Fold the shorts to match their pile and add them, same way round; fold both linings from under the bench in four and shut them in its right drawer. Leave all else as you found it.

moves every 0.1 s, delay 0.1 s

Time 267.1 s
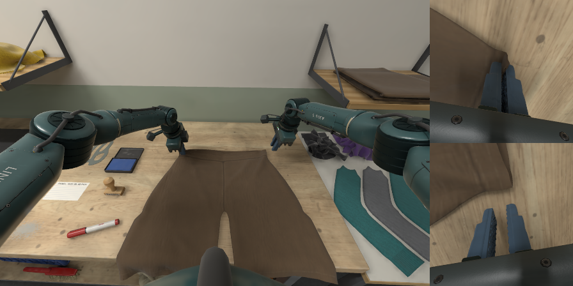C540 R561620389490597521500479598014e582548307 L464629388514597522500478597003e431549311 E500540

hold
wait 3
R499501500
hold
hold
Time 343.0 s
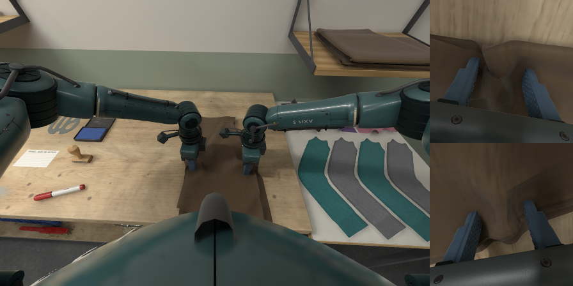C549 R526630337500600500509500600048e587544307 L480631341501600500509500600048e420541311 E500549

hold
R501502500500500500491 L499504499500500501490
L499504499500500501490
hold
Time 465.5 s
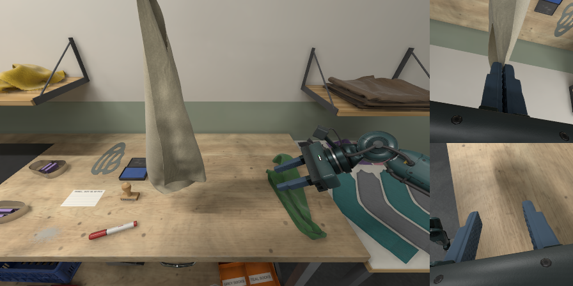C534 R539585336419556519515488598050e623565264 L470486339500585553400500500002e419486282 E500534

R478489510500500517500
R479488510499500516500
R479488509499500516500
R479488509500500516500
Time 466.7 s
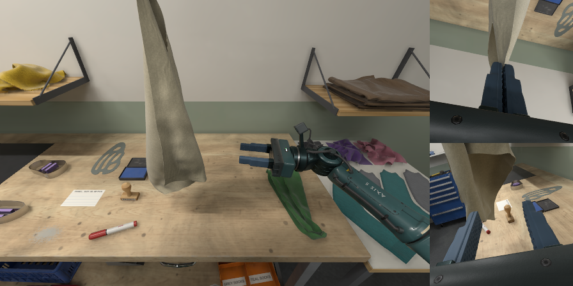C534 R517572347401500517517500599050e606586273 L470486339500585553400500500002e419486282 E500534

R499495502 L500500500500504503500e500497497
R498490504 L500500500500509505500e499494493
R498487504 L500500500500510506500e499494491
R499488504 L499500500500510506500e500494492
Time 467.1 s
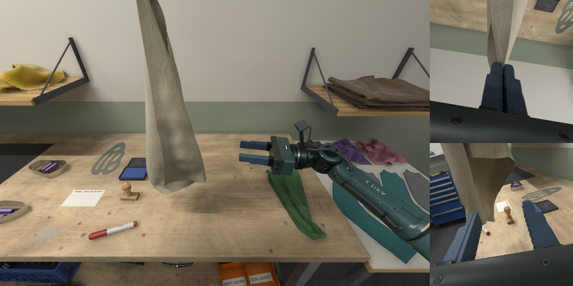C534 R516569348401500517517500599050e606584274 L470486339500585553400495508002e418484280 E500534

R499487505 L500500500500510507500
R499488505 L500499501500510506500
R499488505 L500500501500511506500
R499488505 L500500500500511507500
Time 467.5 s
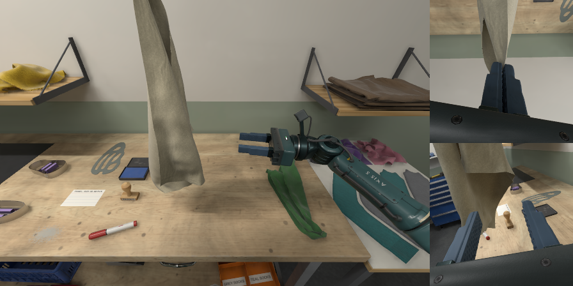C534 R516564349401500517517500599050e606582277 L470486339500585553403486521002e419483279 E500534

R499487505 L500500500500510507500
R500488505 L500500500500510507500
R500488505 L500500500500510506500
R499488505 L500500500499509506500
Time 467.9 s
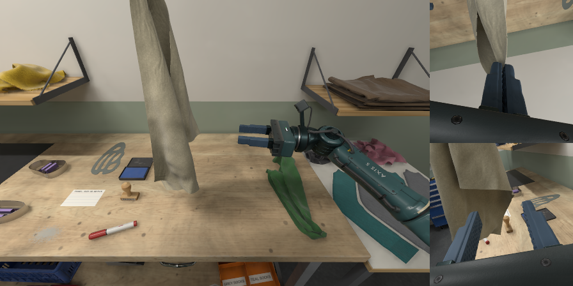C534 R515558352401500517517500599050e605579280 L470486339500585553411476538002e419484280 E500534

R499492503 L500500500499506504500
hold
hold
hold
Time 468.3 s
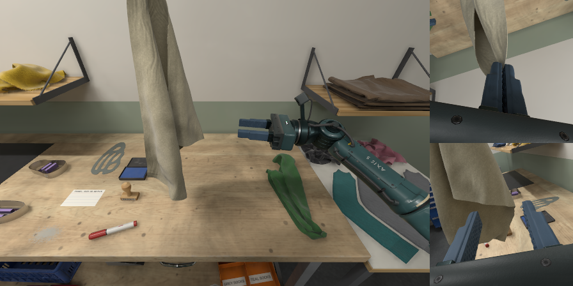C534 R515556353401500517517500599050e605578281 L470486339500585553415472545002e419484280 E500534

hold
hold
hold
hold
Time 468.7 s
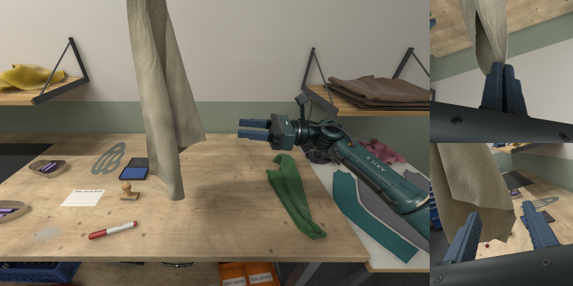C534 R515556353401500517517500599050e605578281 L470486339500585553415472544002e419484280 E500534

L500500499
hold
hold
hold
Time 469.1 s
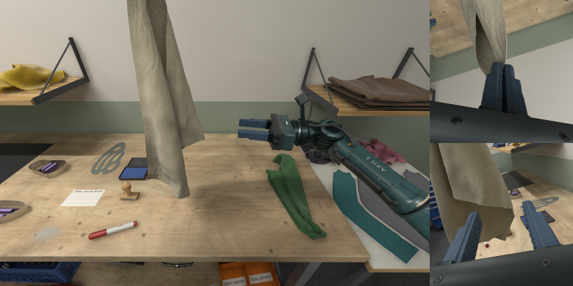C534 R515556353401500517517500599050e605578281 L470486339500585553415472544002e419484280 E500534

hold
hold
hold
hold
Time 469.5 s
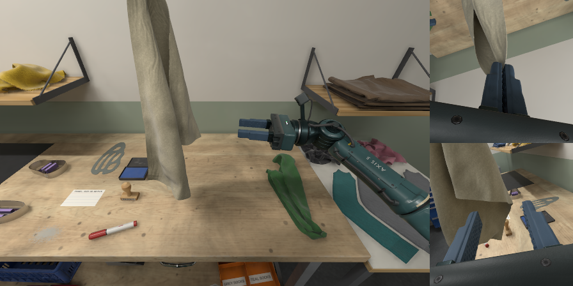C534 R515556353401500517517500599050e605578281 L470486339500585553415472544002e419484280 E500534

hold
hold
hold
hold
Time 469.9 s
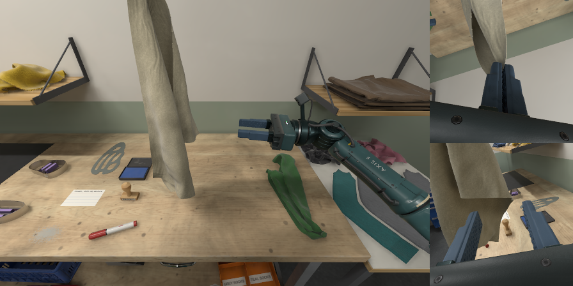C534 R515556353401500517517500599050e605578281 L470486339500585553415472544002e419484280 E500534

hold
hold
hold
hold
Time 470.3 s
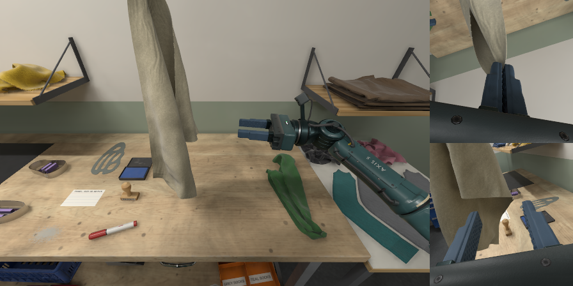C534 R515556353401500517517500599050e605578281 L470486339500585553415472544002e419484280 E500534

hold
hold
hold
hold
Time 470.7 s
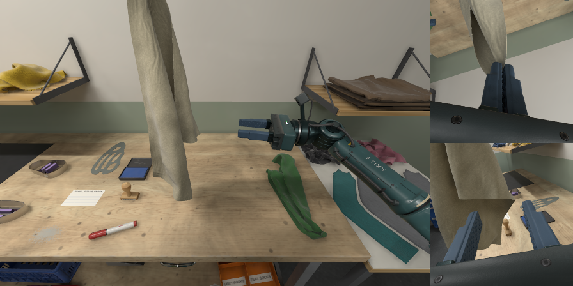C534 R515556353401500517517500599050e605578281 L470486339500585553415472544002e419484280 E500534

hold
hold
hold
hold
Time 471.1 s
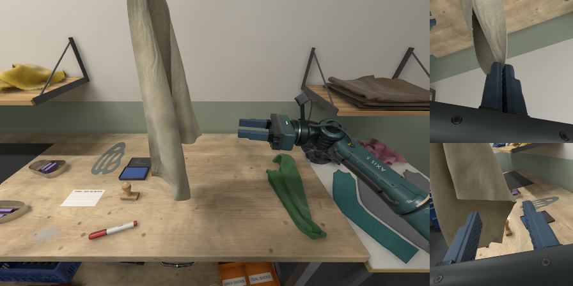C534 R515556353401500517517500599050e605578281 L470486339500585553415472544002e419484280 E500534

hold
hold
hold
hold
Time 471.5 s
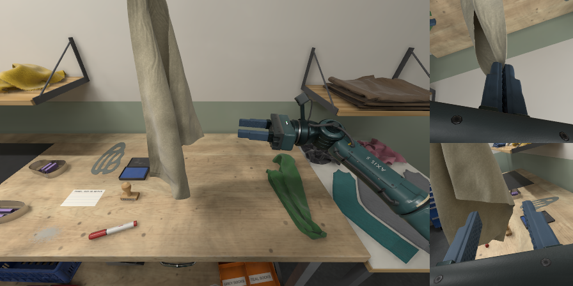C534 R515556353401500517517500599050e605578281 L470486339500585553415472544002e419484280 E500534

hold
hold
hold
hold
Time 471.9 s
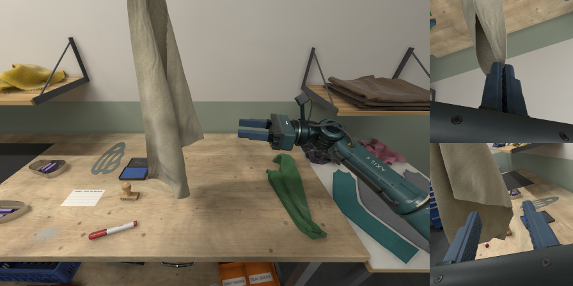C534 R515556353401500517517500599050e605578281 L470486339500585553415472544002e419484280 E500534

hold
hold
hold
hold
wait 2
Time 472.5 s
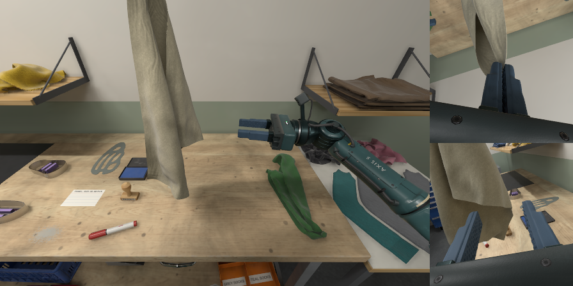C534 R515556353401500517517500599050e605578281 L470486339500585553415472544002e419484280 E500534

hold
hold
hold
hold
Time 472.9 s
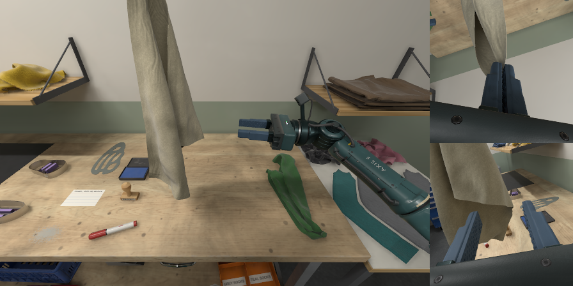C534 R515556353401500517517500599050e605578281 L470486339500585553415472544002e419484280 E500534

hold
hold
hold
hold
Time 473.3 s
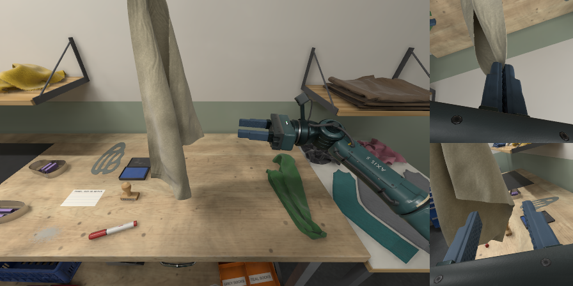C534 R515556353401500517517500599050e605578281 L470486339500585553415472544002e419484280 E500534

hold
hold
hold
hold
